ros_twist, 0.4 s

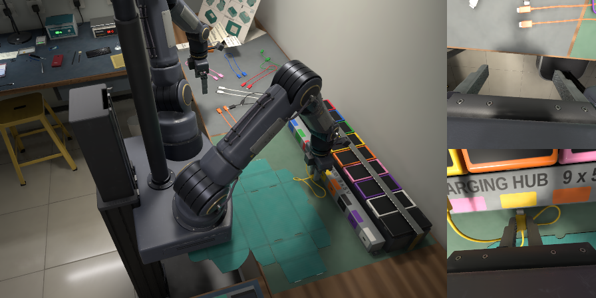R 496 -56 39, 4 0 -100, 0 -100 0, 16. L 213 439 164, 0 0 -100, 0 -100 0, 110. Base. Camera -35 -750 998, 19 68 -71, 96 -29 -2

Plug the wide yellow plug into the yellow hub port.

right_twist: {linear: {x: 0.020, y: 0.001, z: -0.003}, angular: {x: 0.00, y: 0.00, z: 0.00}}
right_gripper: {position: 0.000}
left_twist: {linear: {x: 0.000, y: 0.000, z: 0.000}, angular: {x: 0.00, y: 0.00, z: 0.00}}
left_gripper: {position: 0.110}
cmd_vel: {linear: {x: -0.001, y: 0.000}, angular: {z: 0.000}}
